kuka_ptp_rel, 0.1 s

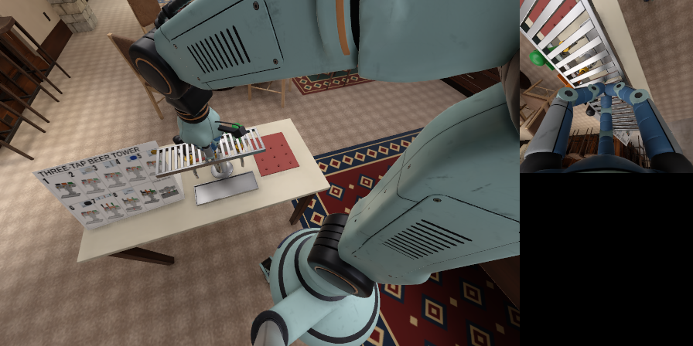R joints -28 -6 116 -11 57 -76, 360 147 421, 20 -3 -98, -31 95 -10, 2, tips 0 -11 146, 5 3 145, -9 5 147. Torso joints 310. Base. Camera 29 177 788, 46 -26 -85, -49 -87 0

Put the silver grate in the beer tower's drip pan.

PTP_REL {A1 -0.56, A2 0.39, A3 3.50, A4 -1.83, A5 -4.77, A6 2.49}
GRIP(0.0)
